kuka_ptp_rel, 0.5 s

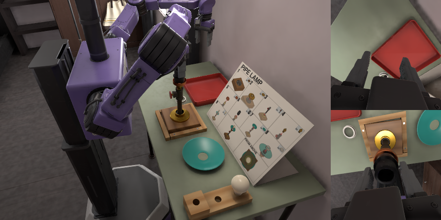R joints 143 13 73 105 -12 -93 96, 339 35 1047, 0 0 -100, 18 -98 0, 53. L joints 135 58 49 87 77 110 -152, 530 390 992, 0 0 -100, 69 -73 0, 59. Torso joints 665. Base. Camera 210 -781 1545, 6 76 -65, 99 -12 -5

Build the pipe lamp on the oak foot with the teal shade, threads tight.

R: PTP_REL {A1 -16.01, A2 2.38, A3 14.16, A4 0.02, A5 -7.13, A6 -13.83, A7 -47.34}
